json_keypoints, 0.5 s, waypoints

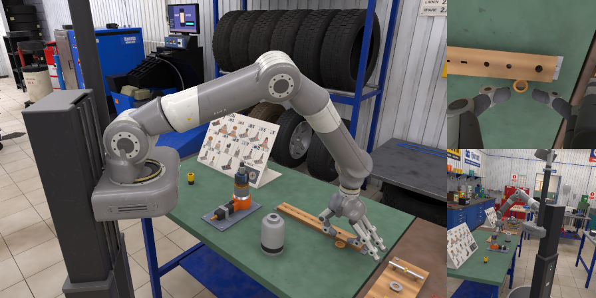R 686 36 36, 0 0 -100, 66 -75 0, 36, tips 0 -31 158, 30 123 159, 0 28 160, -30 124 157. Base. Camera 229 -784 752, 8 91 -40, 100 -9 -2
{"arm": {"points": [686.2, 36.7, 155.7, 667.5, 57.2, 35.7, 704.2, 15.3, 35.7], "thumb": [0.0, -30.6, 157.9], "index": [30.3, 122.7, 158.9], "middle": [0.0, 28.4, 160.1], "ring": [-30.3, 124.5, 156.8]}, "base": [0.0, 0.0, 0.000]}

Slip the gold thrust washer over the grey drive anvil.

{"arm": {"points": [685.2, 36.7, 135.3, 666.5, 57.2, 15.3, 703.6, 15.3, 15.4], "thumb": [0.0, -30.5, 157.4], "index": [30.3, 125.5, 156.8], "middle": [0.0, 28.2, 160.4], "ring": [-30.3, 125.4, 156.7]}, "base": [0.3, 0.0, 0.000]}
